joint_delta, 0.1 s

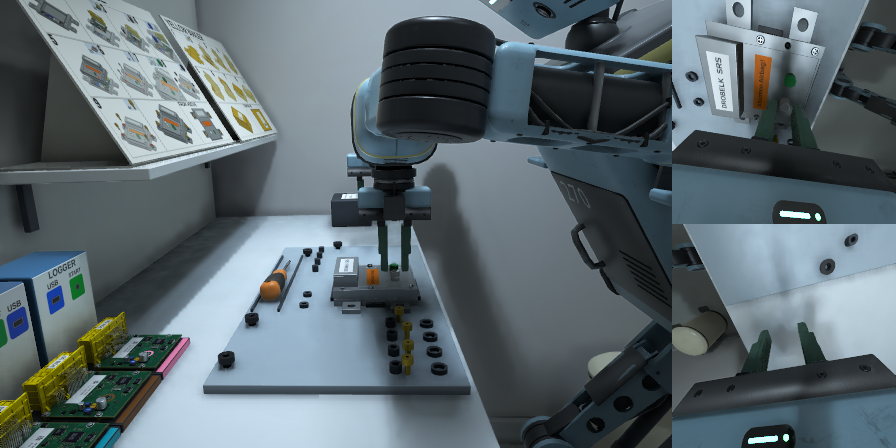R joints 118 64 -83 117 -89 95 -37, 453 -312 93, 1 0 -100, 100 1 1, 38. L joints 130 16 -101 109 97 -83 0, 419 26 68, 0 6 -100, -100 3 0, 21. Torso joints 364. Base. Camera 451 759 308, 8 -97 -23, -100 -7 -4

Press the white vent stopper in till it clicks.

L500500500500500500500485 B500500500
